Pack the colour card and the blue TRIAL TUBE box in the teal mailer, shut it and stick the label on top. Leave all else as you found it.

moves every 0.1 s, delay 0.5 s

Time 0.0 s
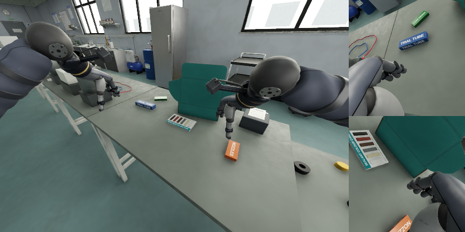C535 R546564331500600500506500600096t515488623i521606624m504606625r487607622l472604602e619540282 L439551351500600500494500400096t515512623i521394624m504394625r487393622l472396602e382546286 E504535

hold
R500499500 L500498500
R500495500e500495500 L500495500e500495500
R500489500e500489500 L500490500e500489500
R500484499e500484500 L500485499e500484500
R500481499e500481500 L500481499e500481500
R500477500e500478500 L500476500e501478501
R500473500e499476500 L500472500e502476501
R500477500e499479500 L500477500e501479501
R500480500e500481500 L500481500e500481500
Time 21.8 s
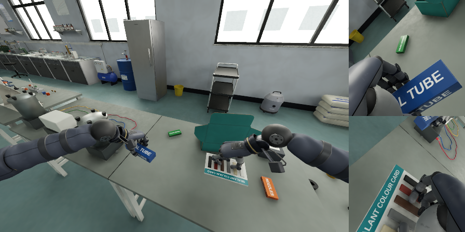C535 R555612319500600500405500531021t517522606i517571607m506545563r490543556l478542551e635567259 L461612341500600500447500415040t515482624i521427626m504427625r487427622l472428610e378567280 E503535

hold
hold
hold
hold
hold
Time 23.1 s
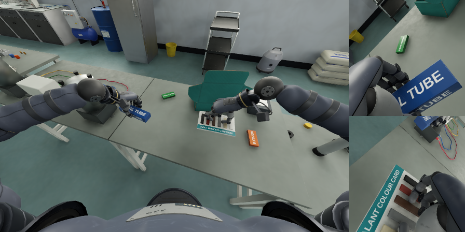C552 R549606325500600500403500525021t517522606i517571607m506545563r490543556l478542551e633561269 L454606341500600500452500412040t515482624i521427626m504427625r487427622l472428610e375561277 E500552

B500500458
R501499499 B500500452
B500500448
B500500443
R501500500 B500500439
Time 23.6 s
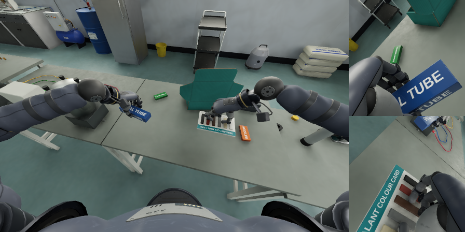C552 R549606325500600500403500525021t517522606i517571607m506545563r490543556l478542551e633561268 L455606341500600500452500412040t515482624i521427626m504427625r487427622l472428610e376561278 E500552

L501499500 B500500435
B500500432
B500500429
B500500425
B500500422
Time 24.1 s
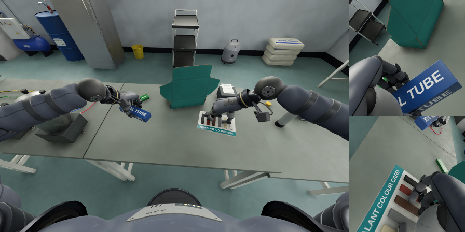C552 R550606325500600500403500525021t517522606i517571607m506545563r490543556l478542551e634561266 L455606341500600500452500412040t515482624i521427626m504427625r487427622l472428610e377561279 E500552

B500500420
B500500418
B500500416
B500500415
B500500414
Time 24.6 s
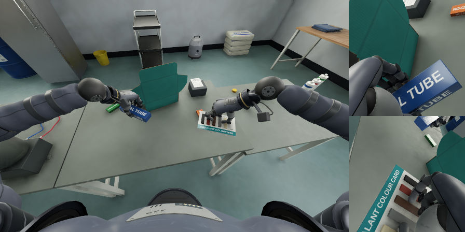C552 R550606325500600500403500525021t517522606i517571607m506545563r490543556l478542551e634561265 L455606342500600500452500412040t515482624i521427626m504427625r487427622l472428610e377561280 E500552

B500500413
B500500413
B500500413
B500500414
B500500415
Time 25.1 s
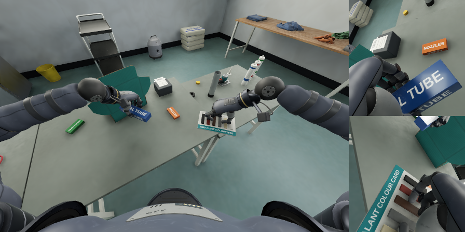C552 R550606325500600500403500525021t517522606i517571607m506545563r490543556l478542551e634561265 L455606342500600500452500412040t515482624i521427626m504427625r487427622l472428610e377561281 E500552

B500500416
R500500499 B500500417
B500500420
B500500423
B500500425
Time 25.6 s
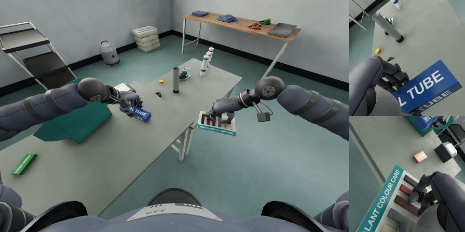C552 R550606325500600500403500525021t517522606i517571607m506545563r490543556l478542551e634561265 L455606342500600500452500412040t515482624i521427626m504427625r487427622l472428610e377561280 E500552

B500500428
B500500431
B500500435
B500500439
B500500444
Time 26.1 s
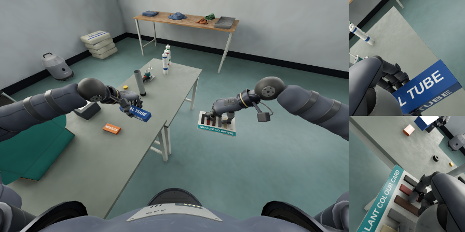C552 R550606325500600500403500525021t517522606i517571607m506545563r490543556l478542551e634561265 L455606342500600500452499412040t515482624i521427626m504427625r487427622l472428610e377561280 E500552

Rt498502498i500495499 B500500448
B500500453
L499499499 B500500458
R499499500 B500500463
B500500468
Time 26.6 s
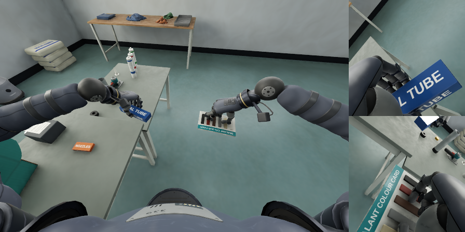C552 R550606325500600500403500525021t517522606i517571607m506545563r490543556l478542551e634561266 L455606342500600500452500412040t515482624i521427626m504427625r487427622l472428610e376561279 E500552

B500500473
B500500479
B500500485
R499500500 L499499499t500491499r501502499l501500500 B500500491
B500500496
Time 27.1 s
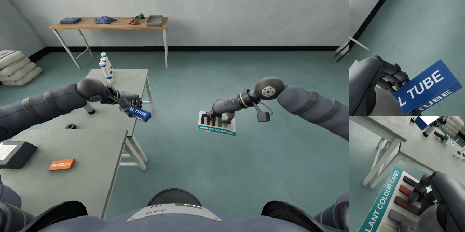C552 R550606325500600500403500525021t516522606i517571608m506545563r490543556l478542551e633561268 L454606341500600500452500412040t515482624i521427626m504427625r487427622l472428610e376561278 E500552

L499499500
hold
Lr500501500l500499500
hold
hold
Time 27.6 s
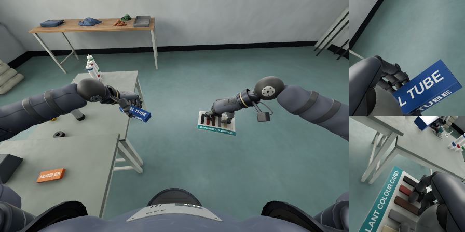C552 R549606325500600500403500525021t516522606i517571608m506545563r490543556l478542551e632561270 L454606341500600500452500412040t515482624i521427626m504427625r488427622l473428610e375561276 E500552

hold
Rt500502499 B503500500
B507500500
B511500500
B515500500
B519500501
B523500501
